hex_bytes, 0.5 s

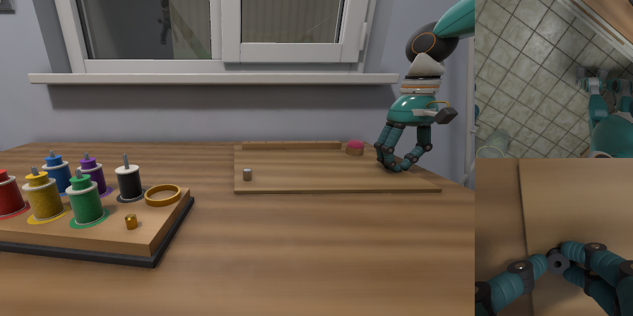R 357 170 431, 2 100 0, -100 2 -4, 11, tips 0 -14 145, 12 14 146, -12 15 147. L -467 -284 -79, 0 100 0, 83 0 56, 126, tips 0 75 145, 12 -74 147, -12 -74 147. Base. Head -34 20. Camera 196, 0 34 94, 100 0 0

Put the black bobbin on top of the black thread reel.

83E92E66E800800800FFF800800800800800800800800800800800800800800800000800800800800800800800800800800800800800800
